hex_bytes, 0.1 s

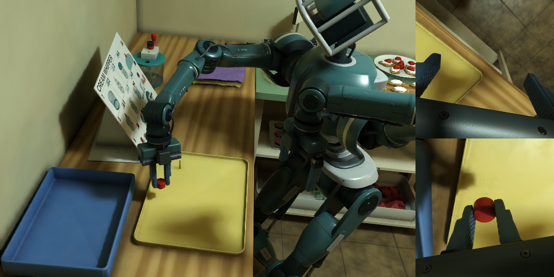R -78 831 963, 6 99 -16, 91 1 41, 26. L 259 668 840, 0 100 0, 40 0 -92, 110. Base. Camera 1758, 4 57 82, 100 -7 0

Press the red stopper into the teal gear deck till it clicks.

8F389473980C81784DFFF800800800800800800000800800800
